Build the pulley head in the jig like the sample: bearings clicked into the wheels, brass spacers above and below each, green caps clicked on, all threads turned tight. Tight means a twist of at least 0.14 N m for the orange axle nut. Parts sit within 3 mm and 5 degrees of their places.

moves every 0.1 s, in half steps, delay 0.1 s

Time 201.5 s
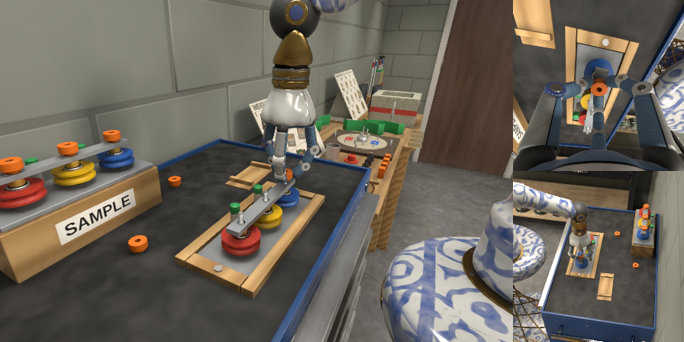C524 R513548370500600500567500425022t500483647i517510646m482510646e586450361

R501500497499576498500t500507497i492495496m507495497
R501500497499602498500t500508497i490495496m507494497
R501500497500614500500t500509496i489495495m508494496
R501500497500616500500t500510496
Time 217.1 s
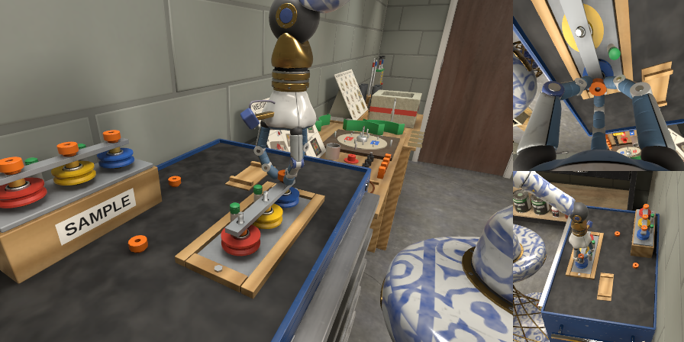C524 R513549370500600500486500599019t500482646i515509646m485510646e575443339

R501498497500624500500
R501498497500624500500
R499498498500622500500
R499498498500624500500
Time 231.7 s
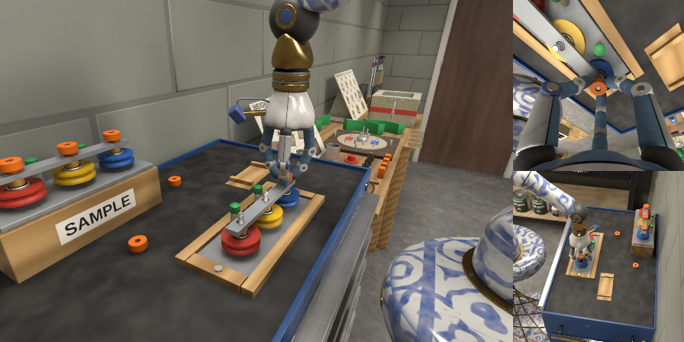C524 R513549370500600500519500598023t500480646i516511646m486514647e574443338

R500486500t500495500i505502500m492501500
R496472501500498500500t500497500i505502500m493500500
R478464508500476500500t500498500i504501500
R458468518500450500500
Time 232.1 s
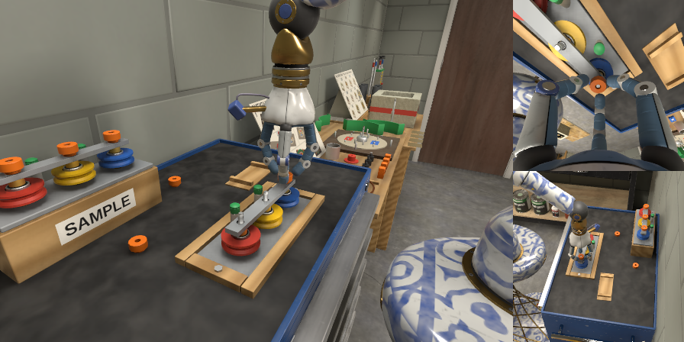C524 R513546370500600500518500598032t500475646i520513646m480514646e575443337

R439486525500428500500
R431502528500416500500i501500500
R430512529500412500500
R430516529500412500500
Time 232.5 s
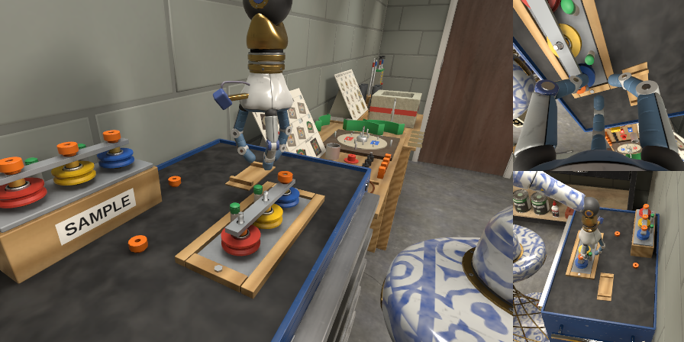C524 R501543374501600500472500596035t500475646i522513646m478514646e569446345

R430518529501412502500e456544564
R430516529501412502500
R428516529501410502500
R427516527501410502500
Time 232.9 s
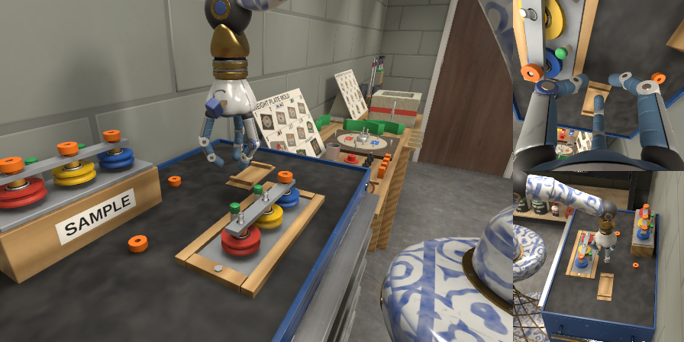C524 R487546380501600500420501560035t500475646i522513646m478514646e559455358

R428518529501410502500
R430516529501412502500
R430516529501412502500
R431516528501412502500
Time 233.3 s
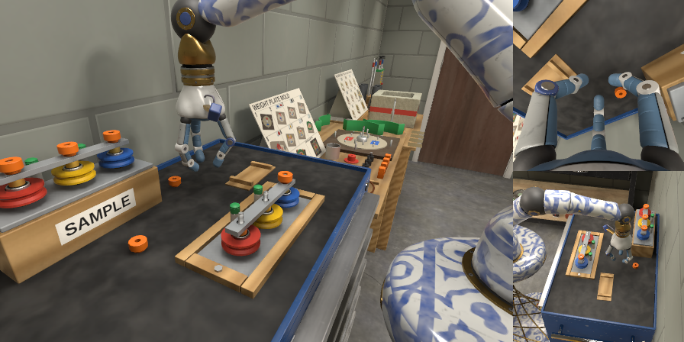C524 R472550386501600500400501500035t500475646i522513646m478514646e548468367

R441514524501422502500
R451512518501438502500
R466506513501458502500
R479504508503474501500
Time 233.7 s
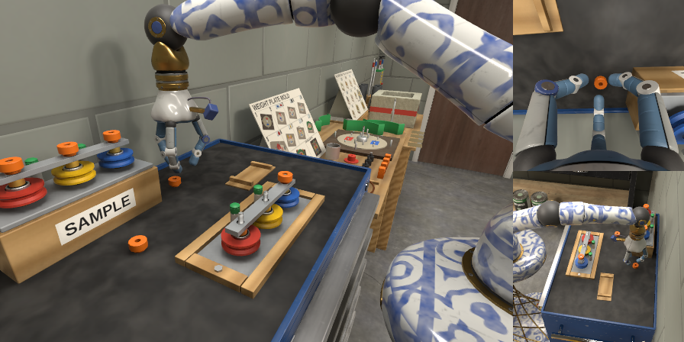C524 R459553391501600499415500447035t500475646i522513646m478514646e537482370

R489502504503486501500
R493500503500492500500
R496500501500496500500
hold
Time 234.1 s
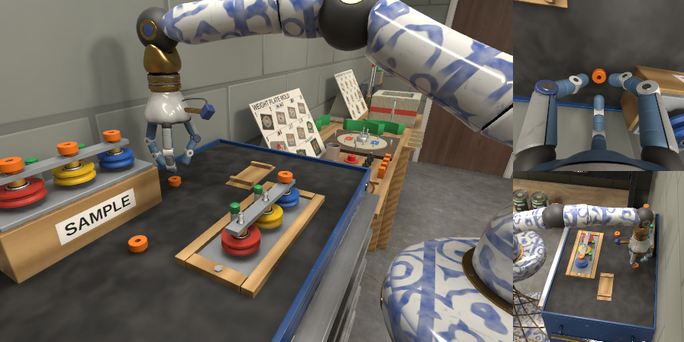C524 R456553393501600500423501436035t500475646i522513646m478514646e534486370

hold
R502508499t500498500i502501500m498500500
R500516500
R500520500
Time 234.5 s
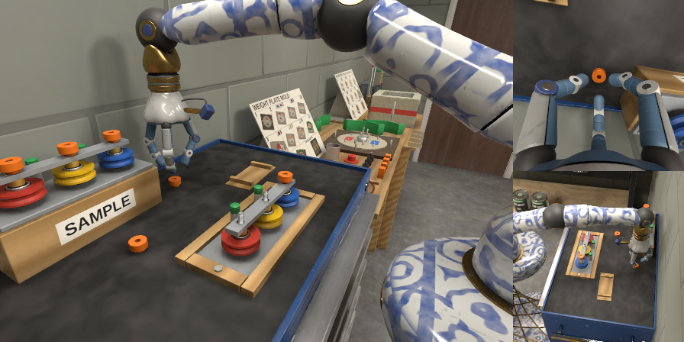C524 R456554393501600500423501436036t500474646i522513646m478514646e533486370

R500522500e502510510
R500522500
R500520500
R502520499
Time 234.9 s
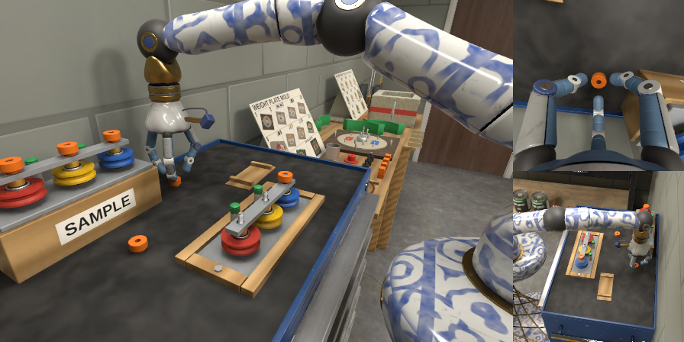C524 R456559393501600500424501436039t500473646i524514646m476514646e534488371

R502518499
R500514500
R500508500
hold
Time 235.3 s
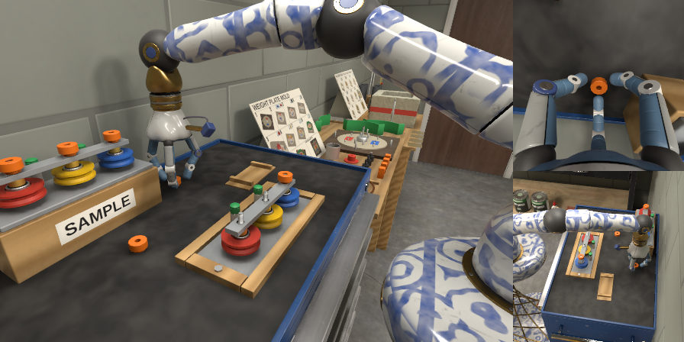C524 R456562393501600500423501436039t500473646i524514646m476514646e533489372

R501500502
hold
hold
Rt500502500i498499500m502499500
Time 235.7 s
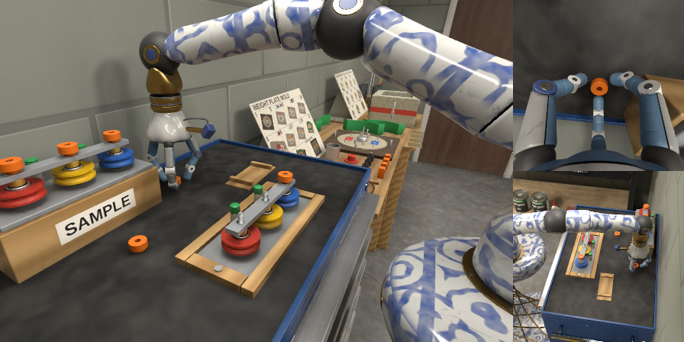C524 R456563393501600500423501436039t500473646i524514646m476514646e533489372

Rt500504500i496498500m504498500
hold
Rt500504500i496498500m504498500
Rt500504500i497498500m504498500
Ri497498500m504498500
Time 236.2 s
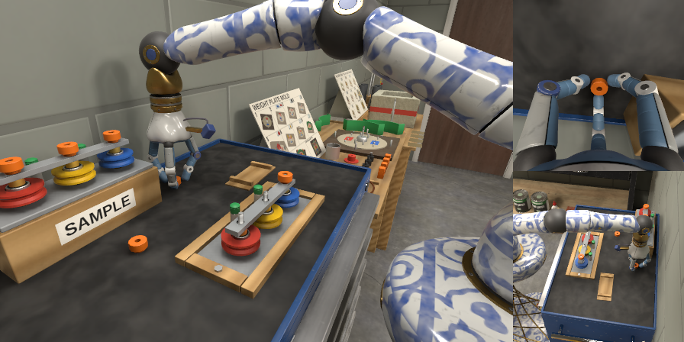C524 R456563393501600500423501436029t500477646i520512646m480511646e533489372

Rt500504500i496498500m504498500
Rt500504500i496498500m504498500
Ri501500500m499500500
Rt500501499i497498498m504498498
R500498500t500502498i495497497m505497497
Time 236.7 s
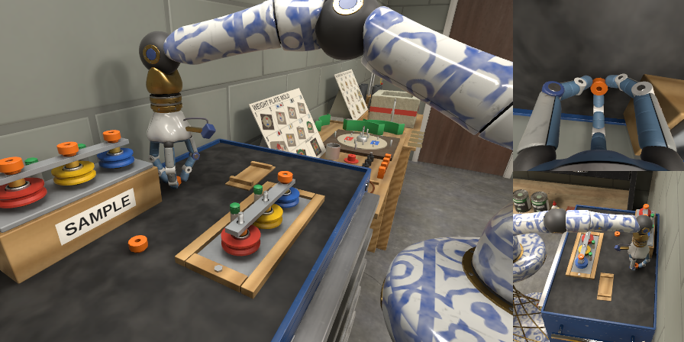C524 R456563393501600500423501436023t500481647i518511647m483510647e533489372

R503492497500496500500t500503499i494496498m507496498
R508482493500490500500i495497498m506497498
R523474481500474500500i495498499
R540470466500454500500m505497498
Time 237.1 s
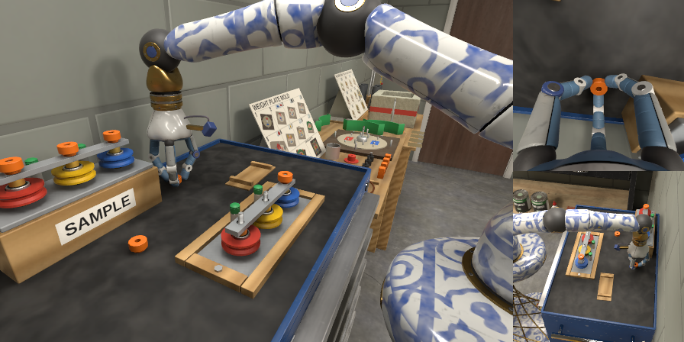C524 R456561392501600500426501433022t500481646i517509646m484509647e534487372

R562466449500428500500
R577464437500410500500e578432509
R583464432499402498500e584438507
R587466429499398498500e582444503
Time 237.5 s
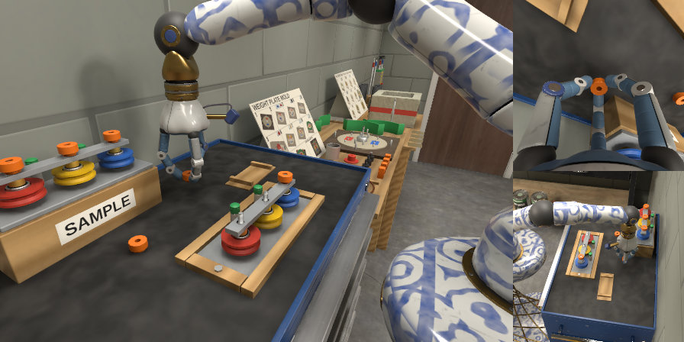C524 R468555383500600501464501407022t500481647i517510647m484509647e547474373

R586466427497396499500
R586466427497396499500
R588466428499396498500
R585468432499400498500e572476499
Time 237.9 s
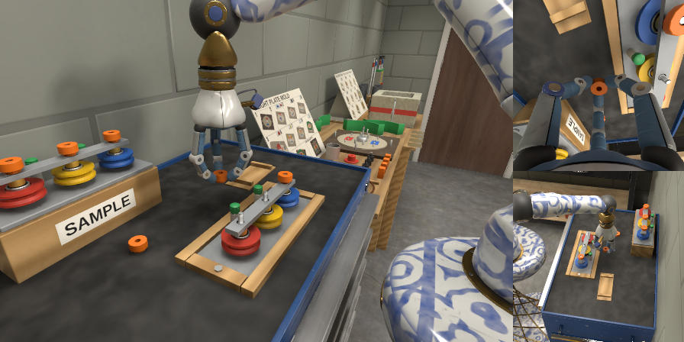C524 R486548368500600501536501407022t500481647i517510647m484509647e564463373

R570476442499416496500
R554486456499434496500
R534496472497458499500
R520502484497476499500
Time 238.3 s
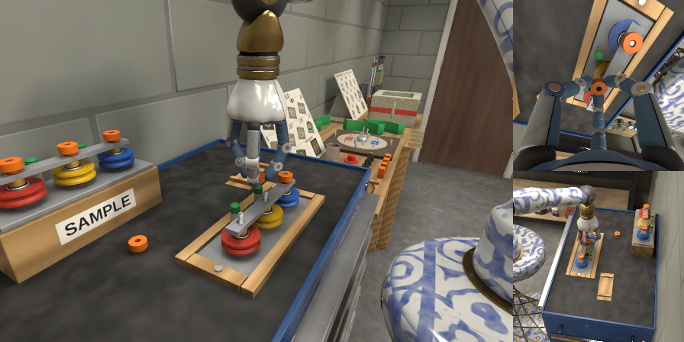C524 R501543356500600501583501444022t500481647i517510647m484509647e577459372

R510504492497488499500
R503506497
hold
hold
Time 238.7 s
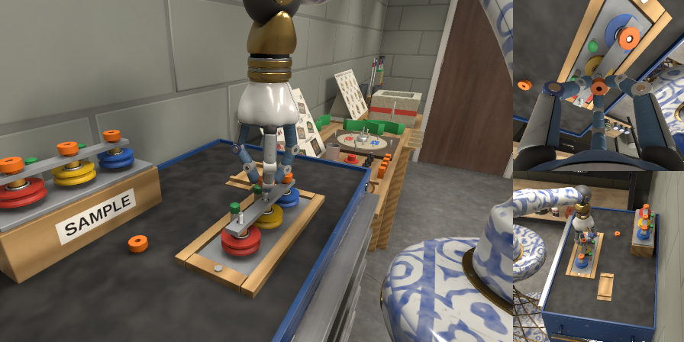C524 R504544353500600500589500454022t500481647i517510647m484509647e579459374

hold
R500502500
R499504498
R497508499
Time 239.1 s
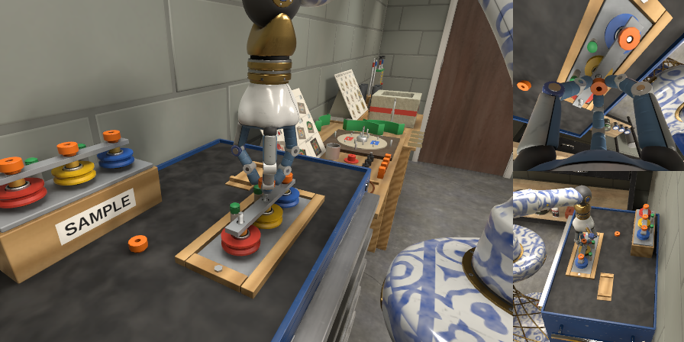C524 R504544353501600500589499454022t500481647i517510647m484509647e579459374

R498510501
R500510500
R502510499
R502510499
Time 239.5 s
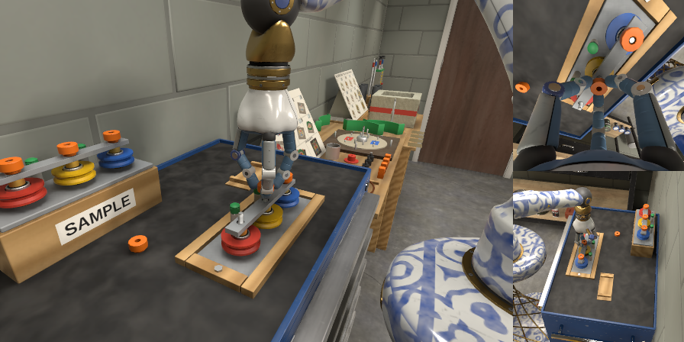C524 R503546353501600500589499454022t500481647i517510647m484509647e578460374

R500510500
R500508500
hold
R500498500t500504498i494499498
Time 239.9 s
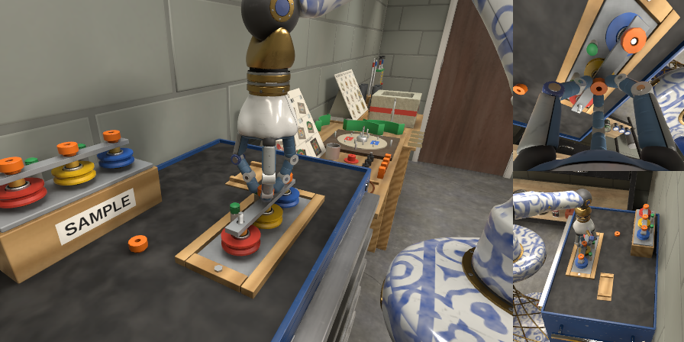C524 R503548353501600500589499454022t500481647i517509647m484509647e578460374

hold
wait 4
R501500497500520500500t500505498i493498497m507497497
R501500497500544500500t500508496i489496495m511495495
R501500497500574500500t500509496i488496494m511494494
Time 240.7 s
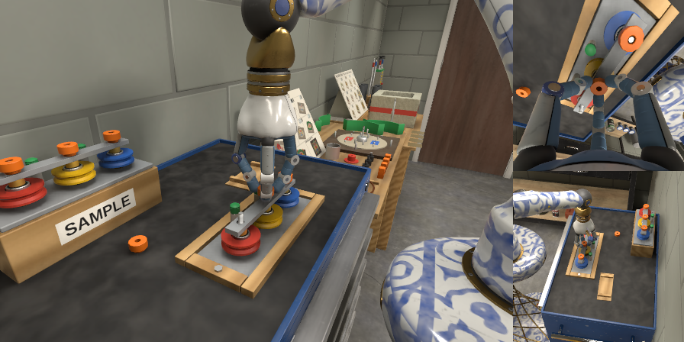C524 R503548354501600500584499446022t500481646i517509647m484509646e578460374

R502500499500598500500m510494495
R502500499500612500500
R501500497500614500500
R501500497500616500500
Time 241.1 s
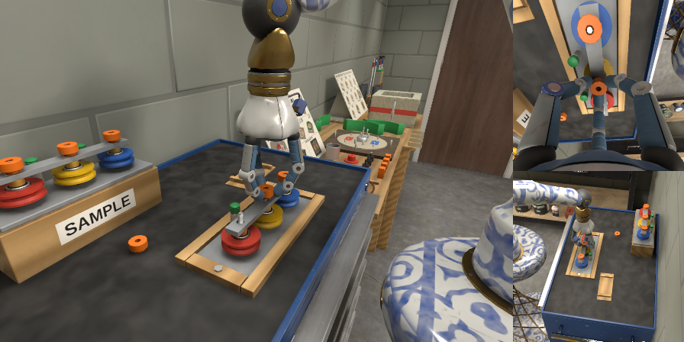C524 R503548354500600500530500404021t500482646i517508646m485509646e577453364

R501500497500618500500
R501500497499616498500
R501500497499616498500i488498496m510494495e490486461
R499500498500614500500
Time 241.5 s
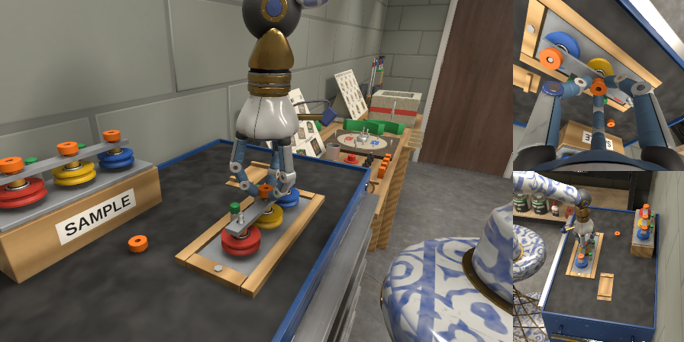C524 R504548354501600500449500414021t500482646i516509646m484509646e575447352

R499500498500616500500
R499500498500616500500
R500500500500616500500
R500500500500616500500
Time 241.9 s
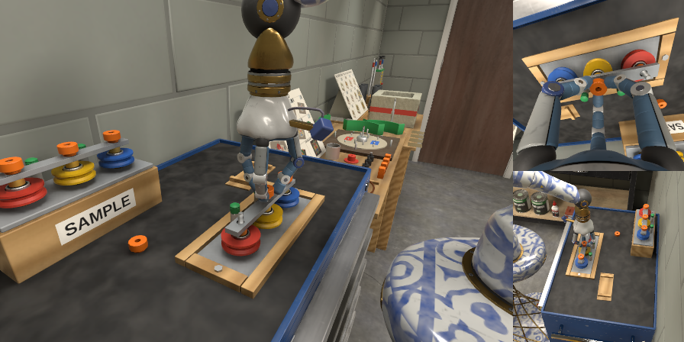C524 R504548353500600500402500480021t500482646i516509646m484509646e574445345

R500500500500616500500e496496484
R500500500500614500500
R500500500500614500500
R500500500500614500500
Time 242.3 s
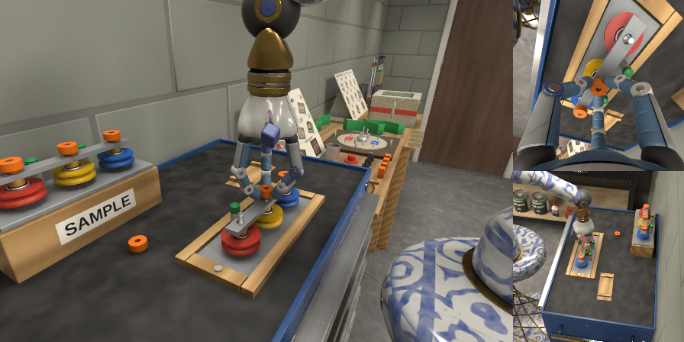C524 R504548353501600500419500559021t500482646i516510646m484509646e572444341

R500500500500616500500
R500500500500616500500
R500500500501614502500
R500500500501614502500
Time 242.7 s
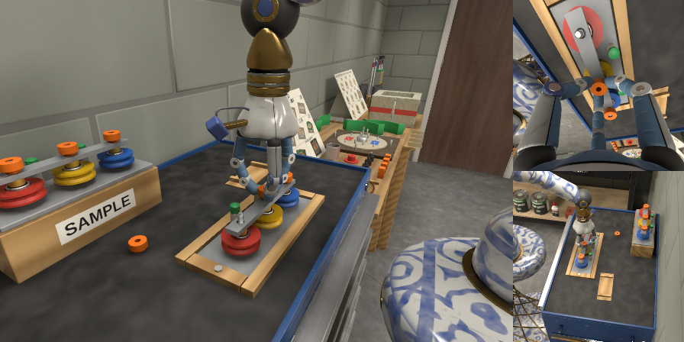C524 R503548353500600500489500599021t500482646i516510647m484509646e571444338

R502500499500616500500
R502500499500614500500e499500498
R502500499500606500500
R503500501500570500500
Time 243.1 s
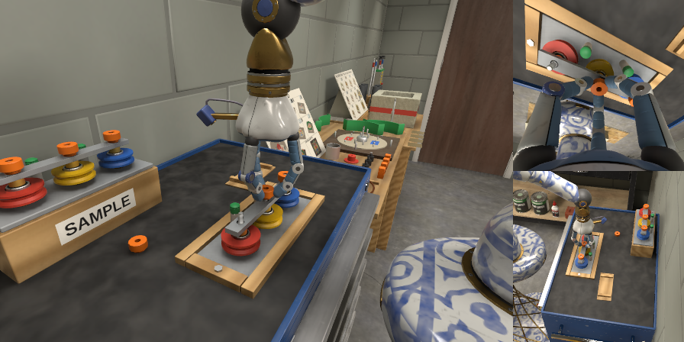C524 R503548353500600500565500576021t500482646i516510647m484510646e571443336

R502500499500528500500
hold
hold
R502500499499492498500t500506498i491497496m509495496
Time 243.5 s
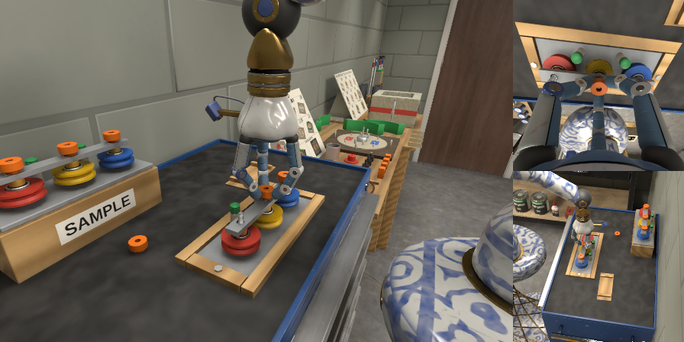C524 R503548353500600500580500560021t500482646i516510647m484509646e571443335

R502500499499486498500t500502499i497499499m503498499
R502500499500480500500t500499500i501500500m499500500
R502500499500470500500t500499500i501501500m499501500
R502500499500438500500t500499500i502501500m499502500
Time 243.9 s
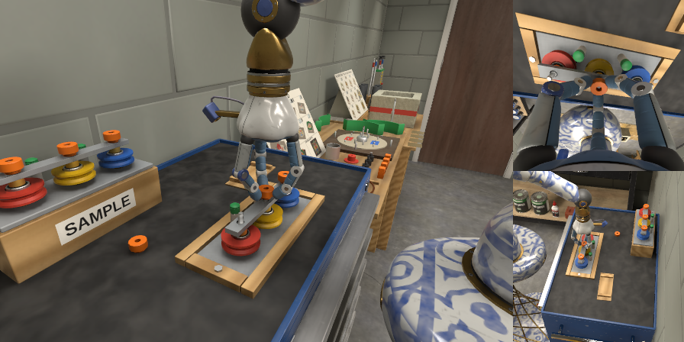C524 R503548353500600500573500568023t500480646i517511647m483509647e571443336

R500502500500402500500t500498500i502501500m498502500
R500500500500384500500t500497500i503501500m497502500
R500500500500382500500
R500500500500380500500m498501500
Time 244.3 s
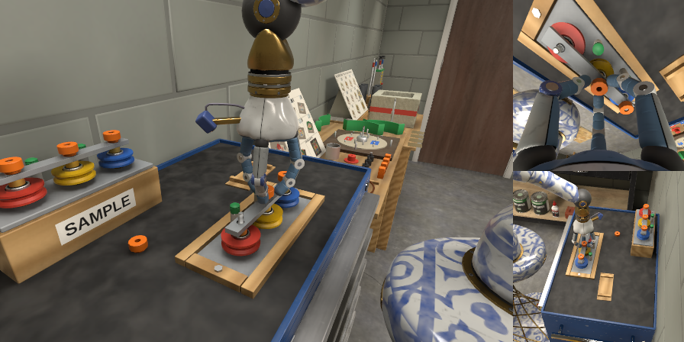C524 R503548353500600500514500599029t500478646i520512647m481511647e571443336

R500500500500382500500t500499500
R501498502500382500500t500499500e505504519
R500498500499380498500t500499500
R501500502499380498500t500499500
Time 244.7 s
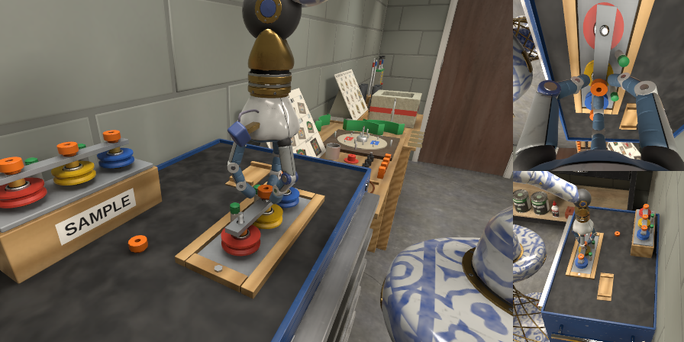C524 R504548353500600500435500576032t500477646i521512647m479512647e572444339

R500500500500380500500
R500500500500380500500
R500500500500380500500
R498500501500380500500e507508529
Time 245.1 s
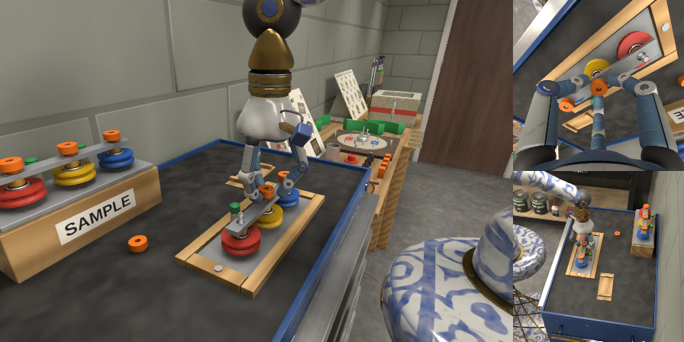C524 R504548353500600500400500499032t500476646i521512647m479512647e573444342

R500500500500382500500
R500500500500382500500
R499500498500380500500
R500500500500380500500e509516546
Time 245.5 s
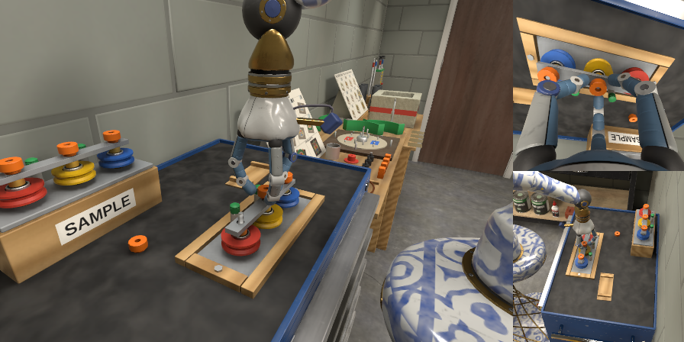C524 R503548353500600500436500424032t500476646i521512647m479512647e574446348

R503500501500382500500
R501500502500380500500
R499500498500382500500
R499500498500382500500e506536562
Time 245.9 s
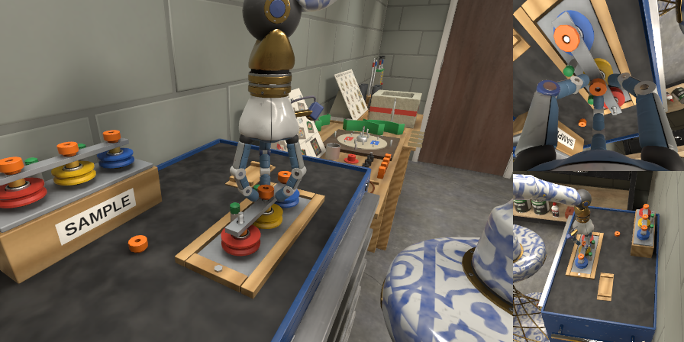C524 R504548353500600500516500401032t500476646i521512647m479512647e577450358

R502500499500382500500
R501500502500380500500
R500500500500382500500
R500500500500382500500
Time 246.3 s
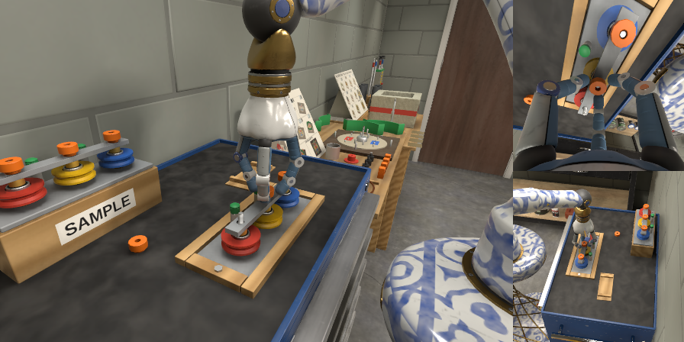C524 R504548353501600500585499447032t500476646i521512647m479512647e578458371

R500500500500390500500
R500500500500430500500
R500500500500472500500
hold
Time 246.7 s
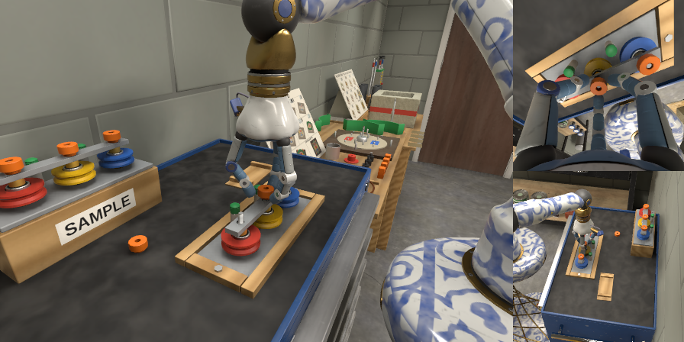C524 R504548353501600500600499508032t500476646i521512647m479512647e578466381

hold
R500500500500506500500t500503500i497498499m502498500
R500500500500512500500t500505500i495497499m504497500
R500500500500518500500i495497500m504497500
